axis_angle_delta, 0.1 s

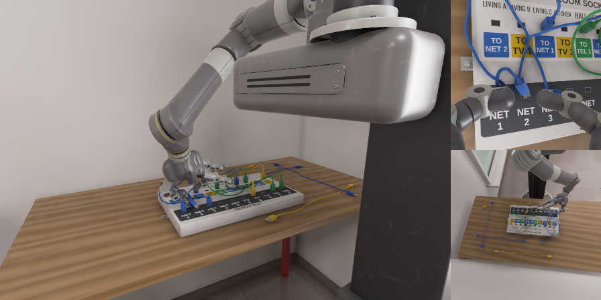R 473 119 95, 45 -32 -83, -17 -95 27, 23, tips 0 -25 158, 30 125 157, 0 22 160, -30 124 157. Base. Camera -217 405 404, 83 -50 -23, -52 -85 -1

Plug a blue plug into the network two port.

position: 0.5 0.3 -0.4; rotation: -0.63 0.62 -0.46 4.3; thumb: 0.0 0.0 0.0; index: 0.0 0.0 0.0; middle: 0.0 0.0 0.0; ring: 0.0 0.1 -0.1
base: 0.0 0.0 0.0
